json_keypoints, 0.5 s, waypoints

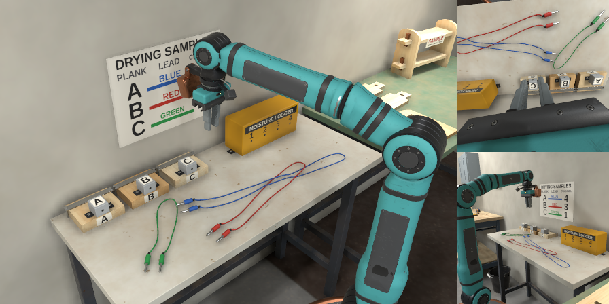R 523 277 280, 4 1 -100, -36 93 0, 21. Camera -491 761 919, 74 -39 -55, -47 -88 1
{"arm": {"points": [517.3, 274.8, 400.1, 530.2, 257.4, 280.3, 515.2, 295.8, 280.2]}}

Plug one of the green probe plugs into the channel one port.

{"arm": {"points": [469.7, 343.4, 342.2, 495.7, 346.0, 223.2, 460.8, 367.8, 223.2]}}
